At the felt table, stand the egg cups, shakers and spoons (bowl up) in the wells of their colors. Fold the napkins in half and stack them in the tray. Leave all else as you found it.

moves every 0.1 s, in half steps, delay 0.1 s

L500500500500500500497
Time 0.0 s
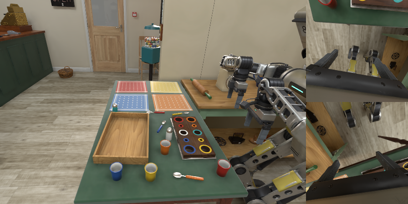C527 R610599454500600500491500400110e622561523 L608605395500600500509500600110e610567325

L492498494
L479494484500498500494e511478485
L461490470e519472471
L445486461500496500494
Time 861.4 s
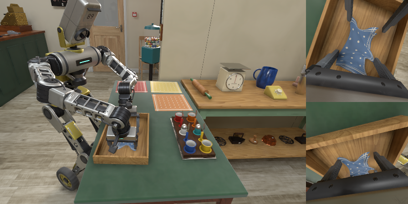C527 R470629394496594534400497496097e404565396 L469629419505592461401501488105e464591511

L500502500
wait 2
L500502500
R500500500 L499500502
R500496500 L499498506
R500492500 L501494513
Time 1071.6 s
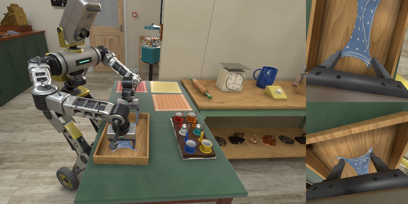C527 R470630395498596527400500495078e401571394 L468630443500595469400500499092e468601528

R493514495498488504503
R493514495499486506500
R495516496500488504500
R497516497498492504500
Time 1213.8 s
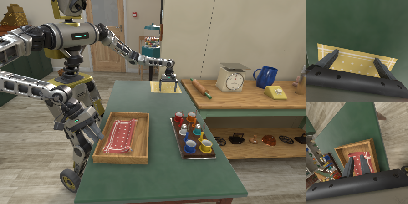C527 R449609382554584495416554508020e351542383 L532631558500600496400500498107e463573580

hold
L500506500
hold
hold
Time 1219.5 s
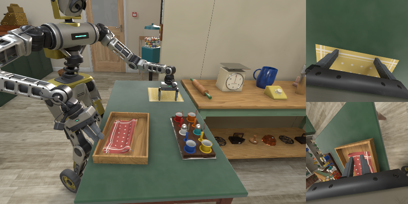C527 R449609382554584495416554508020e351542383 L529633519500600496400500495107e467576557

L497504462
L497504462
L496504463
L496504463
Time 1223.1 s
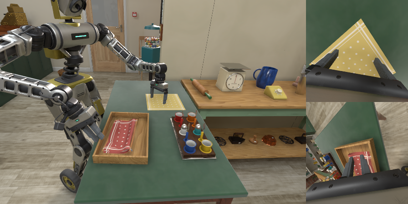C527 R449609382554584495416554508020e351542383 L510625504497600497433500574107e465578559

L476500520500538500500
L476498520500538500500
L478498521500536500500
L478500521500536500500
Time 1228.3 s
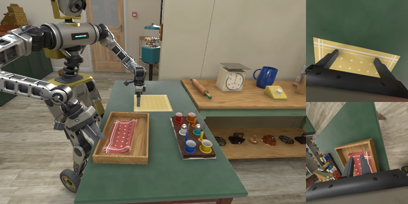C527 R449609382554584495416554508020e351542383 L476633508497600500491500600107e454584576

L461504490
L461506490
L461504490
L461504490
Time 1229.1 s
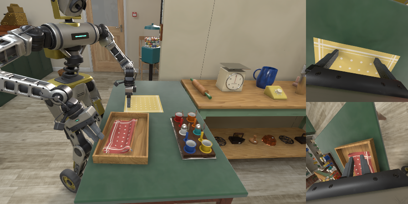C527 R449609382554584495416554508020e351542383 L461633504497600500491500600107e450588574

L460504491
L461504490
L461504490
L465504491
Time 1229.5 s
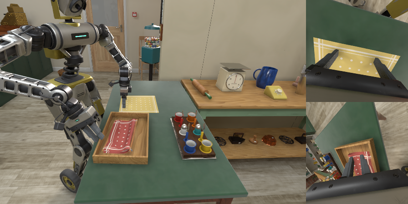C527 R449609382554584495416554508020e351542383 L454633502497600500491500600107e447590573

L468504493
L473504493
L478504495
L486504496
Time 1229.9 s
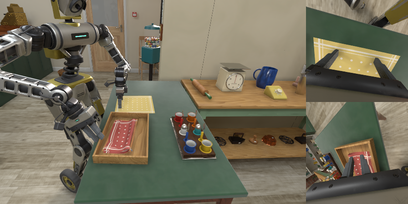C527 R449609382554584495416554508020e351542383 L448633500497600500491500600107e445591571

hold
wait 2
L496504500
L491504500
L487504499
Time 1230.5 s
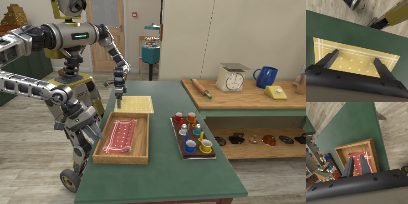C527 R449609382554584495416554508020e351542383 L447633500497600500491500600107e445592571

L483504499
L479504498
L475502498
L470502498
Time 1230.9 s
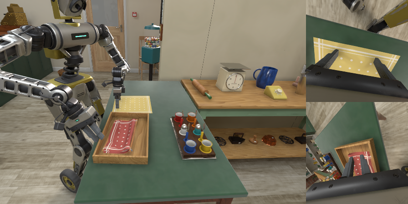C527 R449609382554584495416554508020e351542383 L444633500497600500491500600107e444592571

L468502497
L468502497
L470502498
L468502497
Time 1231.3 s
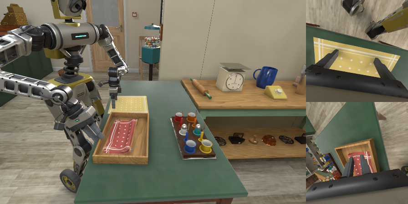C527 R449609382554584495416554508020e351542383 L438633499497600500491500600107e441594570

L468504497
L470504498
L475504498
L479502498
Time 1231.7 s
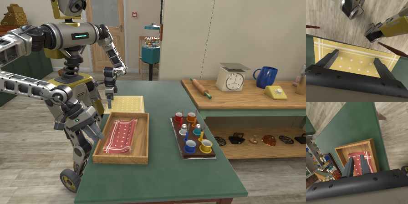C527 R449609382554584495416554508020e351542383 L432633499497600500491500600107e439595569

L483502499
L489504500
hold
hold
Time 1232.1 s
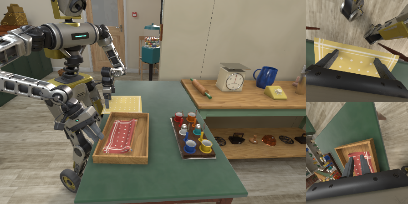C527 R449609382554584495416554508020e351542383 L429633498497600500491500600107e437596568

hold
R507500514499498497503 L499496502
R517498531501498494508 L499488502
R526496551500496491500 L500476500
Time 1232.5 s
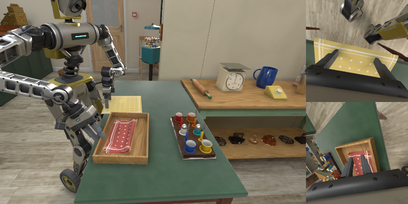C527 R450609384555583495417555507028e351542383 L428632499497600500491500600107e437596568

R532494562498494488506 L501468498500498500500e516494487
R535494570499494487500 L506464496496494498500e530488491
R536494568502494486503 L514466497493490495495e535484500
R530496557501494487500 L520474498488484493500e532482512
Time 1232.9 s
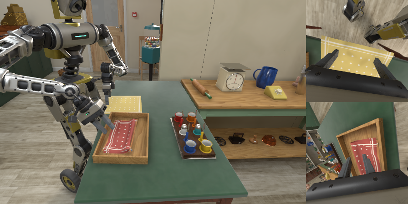C527 R457608397562578497422562504037e354545384 L429625498498600498488502599107e441594567

R521498542500496491500 L526480496484478491495e527480523
R516498533501496494500 L530482496481474489500e516486529
R515498531501496494504 L533482495481474488496e502492529
R514498528501498494500 L534484497481474488500
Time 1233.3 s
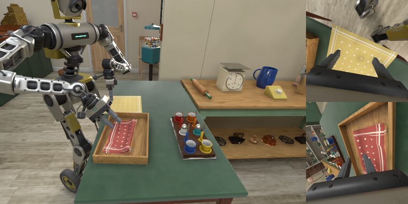C527 R462607406567574500426567502041e358549384 L435621497506599486472515595093e446591571

R514496528500498496500 L535482495480474487495
R514498528500498496500 L532482496479474489500
R514498528501498494504 L534482497479472489496
R515498526501498494500 L534482497481472488500
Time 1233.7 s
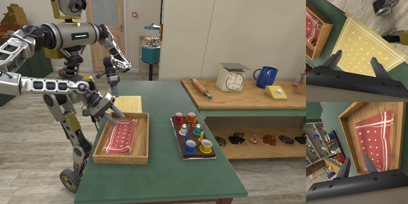C527 R465607412570571501429570501045e361551385 L442617497519595474457532584084e445590577

R514498528500496496500 L534482497481472488496
R514498528500496496500 L534482497481474488500
R514498528499498493505 L534482497480474487496
R514498528499498493500 L532484496480474487500
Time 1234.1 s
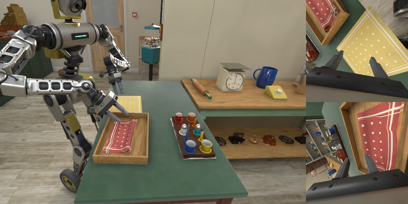C527 R468606418573568502432573499050e364554386 L450613496534588466445547568076e443589581

R514498528500498496500 L533488499481472488497
R514496528501498494500 L535490500481472488500
R514498528501498494504 L535490500480474487497
R514498528500496496500 L532490501480474487500
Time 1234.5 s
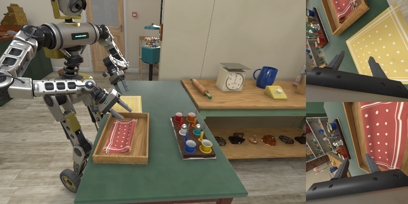C527 R471606424576565503435576498054e366558388 L457610496549579462438562548070e440589584

R515498526500496496500 L532490501481474488497
R514498528501498494500 L533490499481472489500
R514498528501498494504 L535488500479472489496
R514496528501498494500 L534488502480474487500
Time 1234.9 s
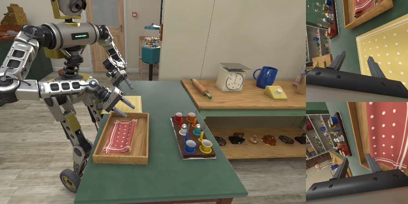C527 R474605430579562505438579497058e369561390 L464608496563568463436573525063e436590585

R512498527500498496500 L532488503481474488500
R511498524500498496500 L528492501483476488500
R511498520500498496500 L523492501484480491497
R509498515 L519494502490484493500
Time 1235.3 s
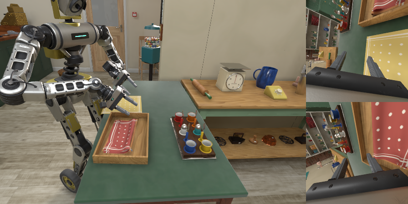C527 R477605436581559506441581496058e372565392 L471606496575557467440580503060e432592584

R506500511499498497503 L513494501493490495500
L506498501
L502500501498498499500
hold
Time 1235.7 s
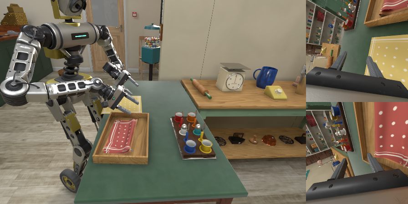C527 R478604438582558507443582495061e374566394 L473605496578554469442582496060e430593583

hold
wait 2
B497500500
B489500500
B476500500
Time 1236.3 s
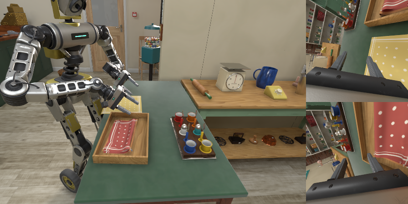C527 R477605438581558507443582495061e373566394 L472605497579554469442582495060e430593583

B464500500
B453500500
B445500500
B439500501
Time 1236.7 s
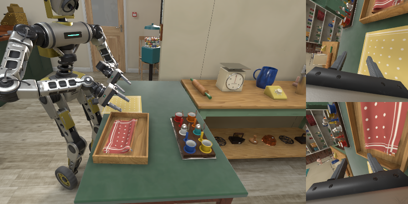C527 R463605446581558507443582495061e361566400 L458605504579554469442582495060e417593590

B436500501
B435500500
B437500500
B442500500
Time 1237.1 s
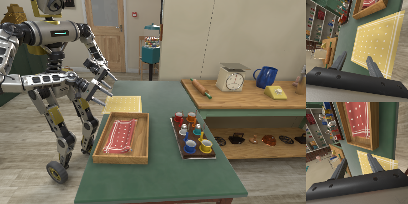C527 R438604458581558507443582495061e337566413 L433605517579554469443582495060e393593602

B449500500
B458500500
B469500500
B481500500
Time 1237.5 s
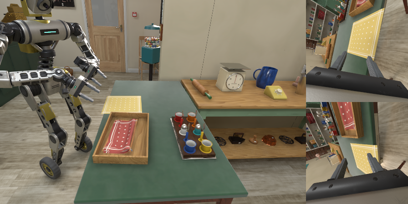C527 R419604468582557507443582495061e317566423 L414605527579553469443582495060e373593613

hold
hold
R503504499 L503504499 B500500500
R500514500 L500512500
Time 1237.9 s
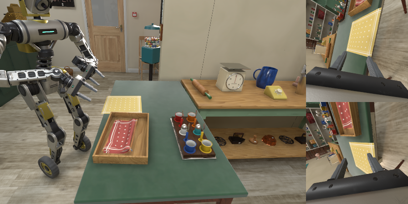C527 R417605469581558507443582495061e312566425 L412605528579554469442582495060e368593615

R500526500 L500526500
R503542499 L503542499
R505554498 L505554498
R504562500 L505560498
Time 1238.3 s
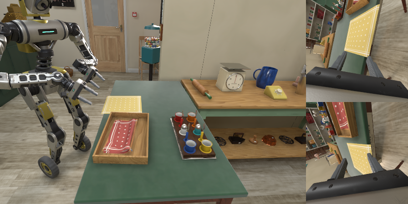C527 R417611469581558507443582495061e312568427 L412612528579554470443582495060e367593616

R504562500 L505562498
R505562498 L505562498
R510560498500502500500 L507560499500502500500
R520556500 L520554500
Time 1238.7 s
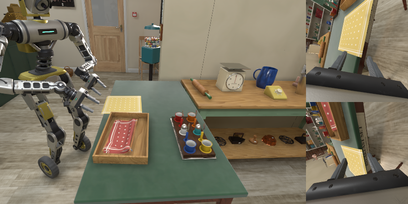C527 R418625469581558507443582495061e312574431 L413625527579553470443582495060e365594616

R532546501 L532546501
R540528502 L540530502
R542512503 L540514502
R534504502 L536504503e523492501
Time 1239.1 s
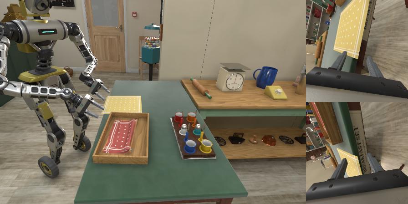C527 R425633469582557506443582495061e317579437 L420633528579553469443582496060e367593616

R523502501 L525502502e519494502
R513502501 L513500501e510496502
hold
hold
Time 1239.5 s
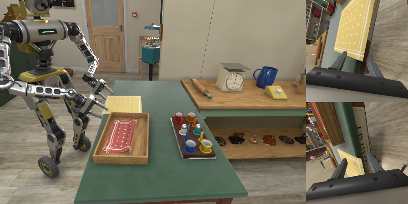C527 R430634470581558506443582495061e322579439 L425634528579553469443582496060e370592616

hold
R502496501 L502496501
R504492500 L504492500
R506488501 L506488501
R506486501 L504486500
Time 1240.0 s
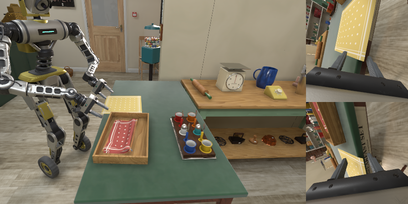C527 R430633470582558506443582495061e323578439 L425633528579554469443582496060e371592616

R504484500 L502484501
R502482501502500501495 L502484501500500500495
R500486500 L502486501
R498488499500500500490 L498488499500500500493
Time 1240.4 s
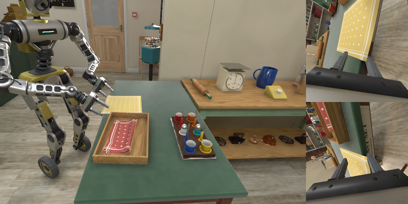C527 R431629470581558507442582496056e324577438 L426629528579554469443582496055e372592616

R496492500 L496492500
R496494500500500500491 L496496500500500500492
R496498500 L496498500
R494498499500500500492 L494500499500500500491
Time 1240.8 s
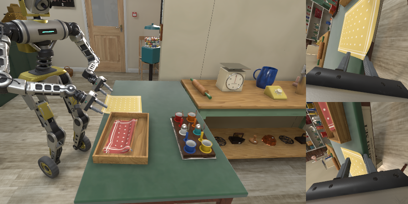C527 R430628470581558507442582496040e323576437 L425628528579554469443582496040e372591617

R494500499 L494502499
R494502498500500500491 L494502498498500499492
R494504498 L494502498
R494506499500500500492 L494504499500500500491
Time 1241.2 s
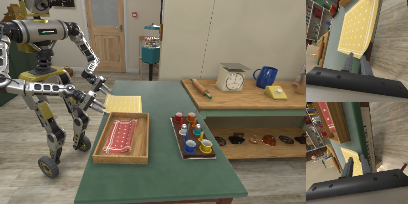C527 R429628469581558507442582496023e322576436 L424628528579553468443582495023e371592617

R496506500 L496506500
R496504500500500500494 L496506500500500500495
R494504499 L494506499
R494506499500500500493 L494506499500500500492
